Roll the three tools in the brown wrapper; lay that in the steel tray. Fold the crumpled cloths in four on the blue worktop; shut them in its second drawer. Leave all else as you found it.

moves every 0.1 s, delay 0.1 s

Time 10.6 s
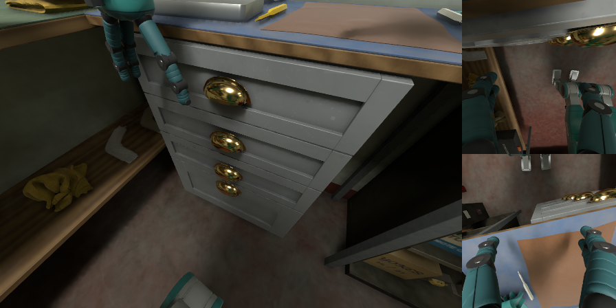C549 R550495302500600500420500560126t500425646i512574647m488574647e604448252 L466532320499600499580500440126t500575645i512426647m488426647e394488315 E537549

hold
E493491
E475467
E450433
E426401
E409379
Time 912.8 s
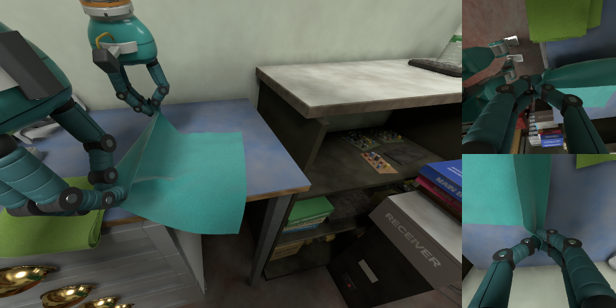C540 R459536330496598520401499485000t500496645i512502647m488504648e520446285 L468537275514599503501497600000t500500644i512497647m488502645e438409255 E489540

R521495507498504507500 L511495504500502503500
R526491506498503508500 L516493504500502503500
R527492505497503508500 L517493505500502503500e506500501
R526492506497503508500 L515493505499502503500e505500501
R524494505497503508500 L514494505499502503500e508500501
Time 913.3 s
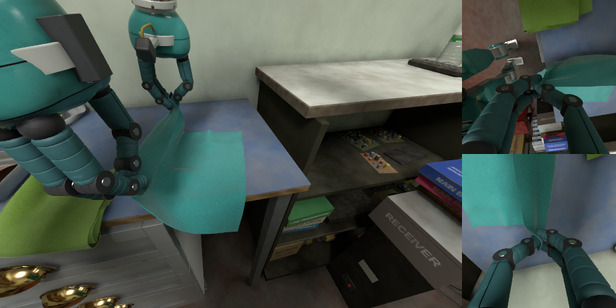C540 R471533334483597516402484492000t500496645i512502647m488504648e537439292 L475534278508600502506498600000t500500644i512497647m488502645e443409256 E489540

R523497504497502508500 L517497504500502503500
R523505501496502507500 L520504502500502503500
R523510501496502507500 L521508501499501503500
R522509502496502508500 L520508501499501503500
R522509501496501508500 L521507501499502503500
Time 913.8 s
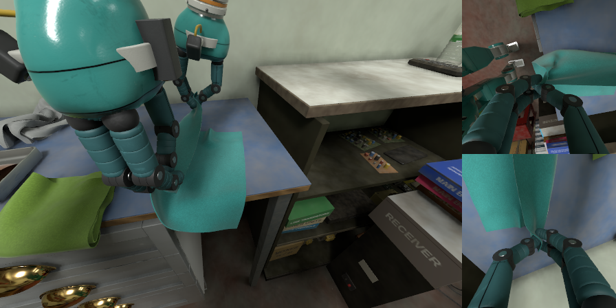C540 R482534335471595512404472497000t500495645i512502647m488504648e551438295 L484535279503600501509499600000t500500644i512497647m488502645e451410258 E489540

R522509501496501508500 L521508501
R522514501496501508500 L520512500500501501500
R522519500497500508500 L519518500
R521521499497499507500 L520520500
R520520500498500507500 L519520500
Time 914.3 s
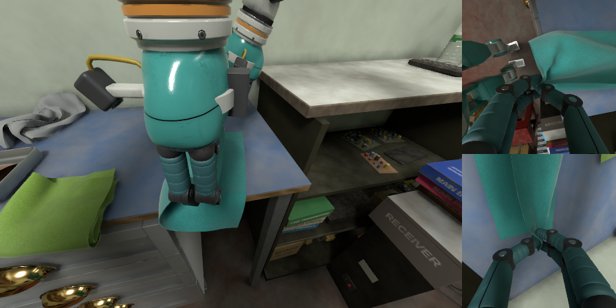C540 R494542335458590506409458500000t500495645i512502646m488504648e569445298 L495542279500600500511500599000t500500644i512497647m488502645e463416261 E489540

R516517501498500506500 L514518500
R510515500499500505500 L509518499
R507514500499500504500 L507517499
R506513499499500503500 L507516500
R505508500500500502500 L504510500
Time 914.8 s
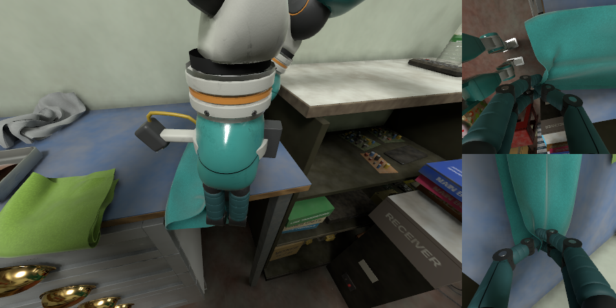C540 R501551336449586503414449502000t500495645i512502646m488504648e581458298 L502553279500600500511500599000t500500644i512497647m488502645e473426264 E489540

hold
hold
hold
hold
hold
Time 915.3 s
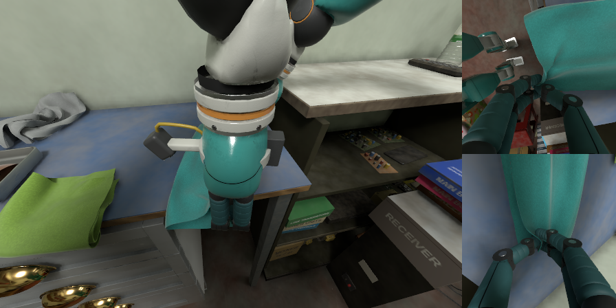C540 R501551336449586504414448501000t500495645i512502646m488504648e581458298 L502554279500600500511500599000t500500644i512497647m488502645e474427264 E489540

hold
hold
hold
hold
R502502500 L502503501
R503503500 L503506501
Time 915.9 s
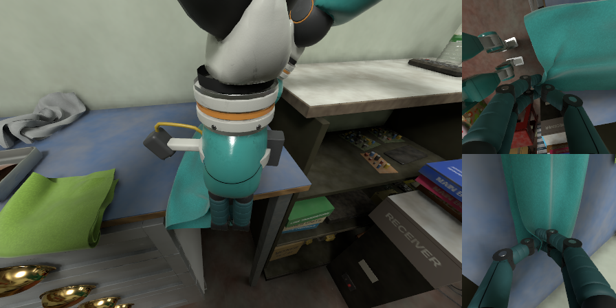C540 R501551336449586504414448501000t500495645i512502646m488504648e581458298 L502554279500600500511500599000t500500644i512497647m488502645e474427264 E489540

R503503501 L503507501
R503502501 L502505501
hold
hold
hold
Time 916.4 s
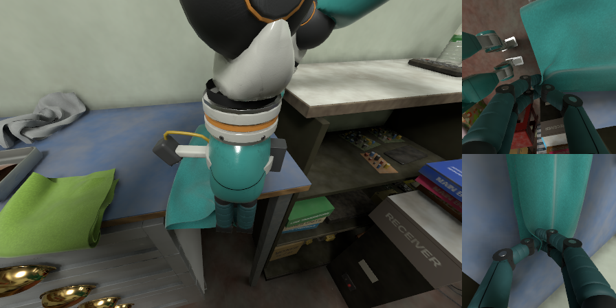C540 R503552336448586504414448501000t500495645i512502646m488504648e582459298 L503556280500600500511500599000t500500644i512497647m488502645e475429264 E489540

hold
Rt500518490i500487493m500483491 Lt500486491i500514492m500509495
Rt500505496i500499497m500496496 Lt500499497i500502497m500497499
Rt500489500i500513500m500511499 Lt500515501i500488500m500483502
Rt500484500i500517500m500515499 Lt500520502i500483500m500481502
Rt500482501i500517501m500516500 Lt500523503i500480501m500481503
Rt500484501i500510500m500509500 Lt500513501i500489500
Rt500485502i500503500 Lt500504500i500496500
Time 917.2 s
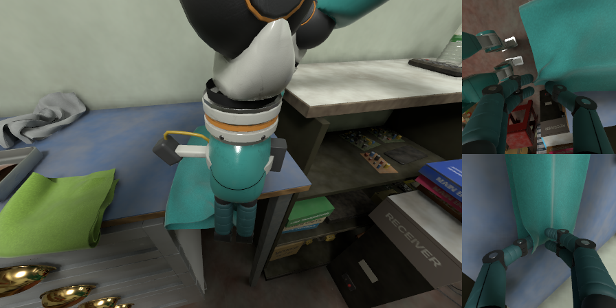C540 R502552336448585504414448501017t500485643i512519646m488519646e582459298 L503556279500600500511500599022t500521645i512481646m488483646e475429264 E489540

Rt500486503 Lt500499500
Rt500486503 Li500501500
R503502500t500486504
R504502500m500499500
R505501500t500486504 L500500499
R506501500t500486504 L501500498
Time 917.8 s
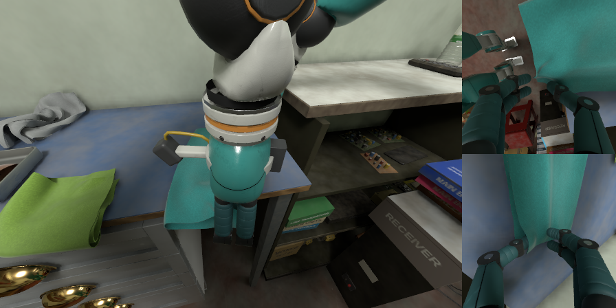C540 R502551336448585504415448501023t500480643i512520646m488520646e583459298 L503556279500600500511500599024t500521645i512480646m488480647e475429264 E489540

R507501501t500486504 L501500496
R508500501t500487504 L501500494
R509500502t500488504 L500499492
R509498502 L500497491
R510495501 L500496490
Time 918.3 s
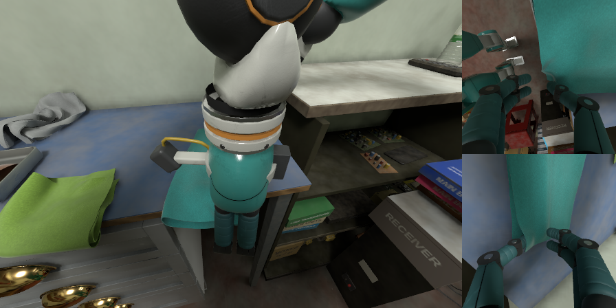C540 R505550336448585504415448501027t500476646i512520646m488520646e584458298 L503556277500600500511500599024t500521645i512480646m488480647e477428263 E489540

R510488500t500493502 L498494490
R508479499t500497500 L497492491
R506471497t500506498 L495491492
R504467494t500509497 L493490494
R503474494t500508498 L494491497
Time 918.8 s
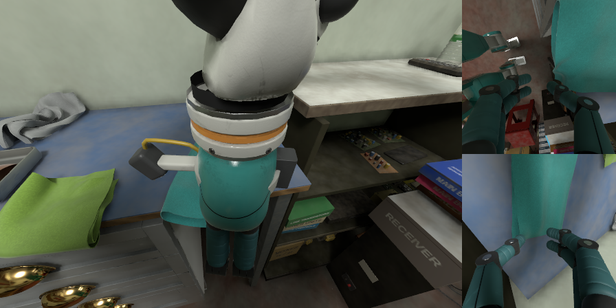C540 R509541336448586504414448501033t500470648i512520646m488520646e589451295 L502552272500600500511500599024t500521645i512480646m488480647e479423260 E489540

R501487497t500505499
hold
L500501500
hold
hold
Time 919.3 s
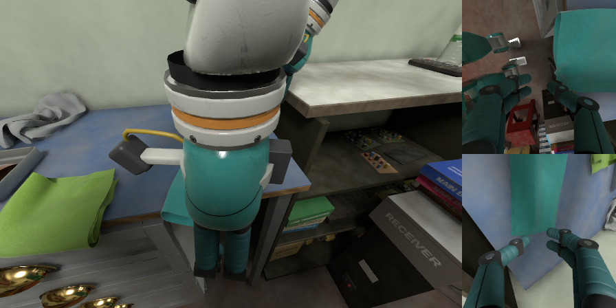C540 R510534334449586504414448501025t500478646i512520646m488520646e591446294 L500550271500600500511500599024t500521645i512480646m488480647e478421259 E489540

R502500496501500502500t500495500i500506501m500506501 L498500499502499498500t500509500i500491501m500491500
R504500492502500504500 L496501498505498496500t500510500i500490501m500490500
R507499486504500506500i500505500m500505500 L493501497508496493500i500492500
R509498481505500508500 L491500495510495491500
R510497479506500509500 L490500495511495489500
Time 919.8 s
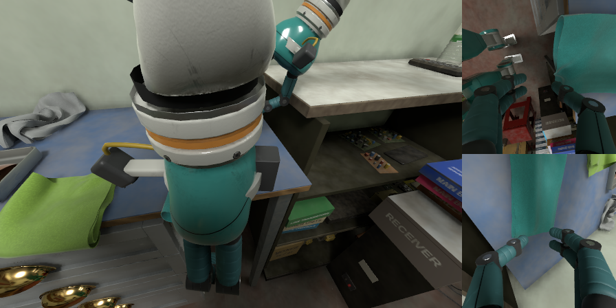C540 R511534331444583507417444499034t500474646i512525647m488525647e596446291 L499550270506600507507492599041t500530645i512471647m488472647e485419254 E489540

R509498478506500509500m500501500 L490500496511495489500e534511479
R508498479506499509500 L490500498511495488500e506510502
R508498480506499510500 L490501498512495488500e482508522
R508499480505500510500 L489502498512494489500e465511535
R509498479505500509500 L489501498512494490500e456516539
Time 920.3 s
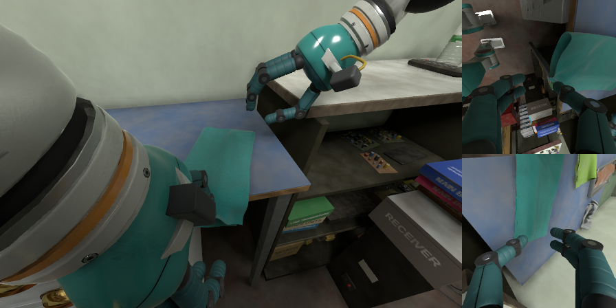C540 R516532320431571515428431492036t500473646i512526646m488526647e610447284 L493550269524593529494472596044t500531645i512470646m488470647e494423250 E489540

R508500479506500509500 L490502497513496491500e453524539
R506501480506500510500 L491502497514498492500e452532537
R505503481505499510500 L492504498514501495500e455539532
R504506482505499509500 L493505498515503498500e457543527
R503505484506500508500 L495504499514504499500e460542520
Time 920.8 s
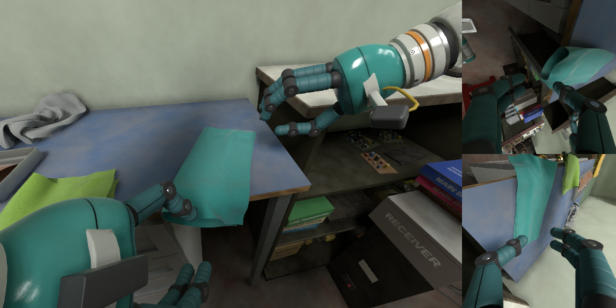C540 R520533309419554522442420483036t500473646i512526646m488526647e626461271 L488552268535577553484449585044t500531645i512470646m488470647e465442272 E489540

R501505486505500508500 L495504499513503499500e462540514
R501507487504500507500 L495505499512503499500e462540510
R502507488504500507500 L496504499511503499500e461539506
R501507487504500507500 L496505498511503499500e461539502
R502507487504500507500e510545465 L496505499512503499500e460540498
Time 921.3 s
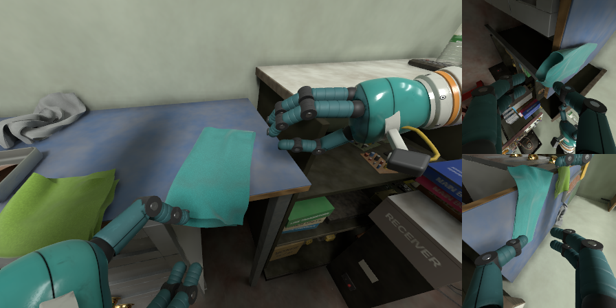C540 R521536302413541526453415476036t500473646i512526646m488526647e635482257 L486553267540563566488432572044t500531645i512470646m488470647e445463276 E489540

R501506486505500508500 L494505499514504499500e456543493
R501510483505500509500 L494507498515505499500e454547488
R503509483506500510500 L493506499516505499500e456543484
R503508483507500510500 L493505499517504499500e461538480
R503509484507501510500 L493506498517504499500e468535479
